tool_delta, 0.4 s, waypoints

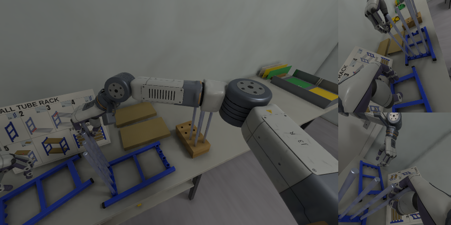R -273 366 306, -22 97 2, -96 -22 -14, 3, tips 14 38 124, 24 54 125, 6 58 126, -10 43 56, -22 42 51. L -456 425 174, 0 100 0, -56 0 -83, 30, tips 16 -24 124, 24 -70 126, 6 -70 125, -10 -40 66, -21 -39 60. Base. Camera 631, 0 66 75, 100 0 0

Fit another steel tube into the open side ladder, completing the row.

R500499504500500500497t499508498i500498500m500494497r500500500l500500500 L500501500t500500500m500499500l500500500 B500500500
